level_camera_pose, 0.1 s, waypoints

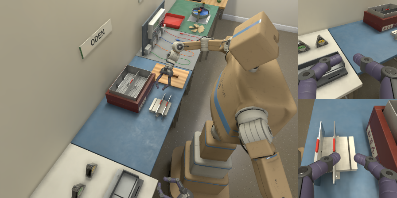R 91 1014 974, -37 63 -69, -88 -1 47, 22, tips 0 -20 146, 0 19 147. L 68 891 288, -63 34 70, 74 0 67, 18, tips 0 18 146, 0 -17 146. Base. Camera 1150, 1 76 65, 100 -1 0
R523753494463563431412499547022t500500500i500500500 L517723322437534570574500567018t500500500i500500500 B500500500

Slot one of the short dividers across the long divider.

R525759481470564429408500540021t500501500 L517723322437534570574500567017i500500499 B500500499
